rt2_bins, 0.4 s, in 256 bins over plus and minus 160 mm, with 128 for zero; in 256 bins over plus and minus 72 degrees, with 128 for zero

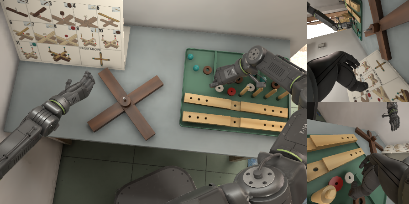R 399 -407 40, 0 0 -100, 18 98 0, 26, tips 13 13 90, 13 66 91, 5 37 63, -9 33 55, -18 33 50. L 578 63 175, 83 -21 -51, 26 97 2, 49, tips 13 -8 104, 18 -70 106, 3 -70 105, -10 -71 102, -23 -73 91. Base. Camera 187 -37 1130, 23 -10 -97, -40 -92 0

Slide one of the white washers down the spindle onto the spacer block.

0 128 129 115 127 128 129 172 128 128 128 128 128 128 128 128 128 128 128 128 128 128 128 128 128 128 128 128 128 99 128 128 128 128 128 128 128 128 128 128 128 128 128 128 128 128 128 128
